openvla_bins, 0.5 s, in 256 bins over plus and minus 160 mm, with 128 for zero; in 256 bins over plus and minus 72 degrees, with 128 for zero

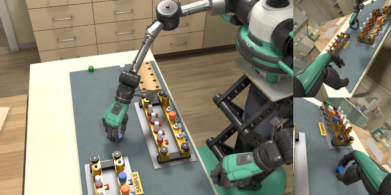R -104 145 1246, 0 77 64, -53 54 -65, 22, tips 15 27 125, 24 63 126, 6 64 126, -10 40 67, -21 39 60. L 234 235 920, 0 76 65, 98 13 -16, 42, tips 15 -18 124, 24 -75 126, 6 -75 125, -9 -40 66, -21 -39 60. Base. Camera 945, 0 -76 -65

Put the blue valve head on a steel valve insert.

134 105 113 128 128 128 12 128 137 126 127 127 126 128 123 126 128 128 124 129 129 124 128 128 128 128 128 128 110 128 128 128 128 128 128 128 128 128 128 128 128 128 128 128 128 128 128
